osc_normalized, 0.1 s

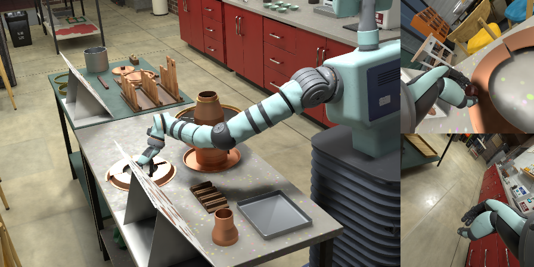R 503 -413 839, 0 0 -100, 96 -29 0, 14, tips 12 26 104, 18 53 106, 4 53 105. L 454 656 788, 1 -1 -100, 29 -96 2, 22, tips 12 -21 105, 18 -57 106, 3 -55 106. Base. Camera -976 1246 1687, 78 -45 -44, -53 -85 -7

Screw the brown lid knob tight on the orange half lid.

[0.000, 0.000, 0.000, 0.000, 0.000, 0.000, 0.65, 0.000, 0.000, 0.000, 0.000, 0.000, 0.000, 0.000, 0.000, 0.000, -0.001, -0.002, 0.001, -0.001, 0.004, 0.019, 0.52, 0.001, -0.007, -0.005, 0.000, 0.006, -0.003, 0.000, 0.009, -0.002, 0.000, 0.000, 0.000]
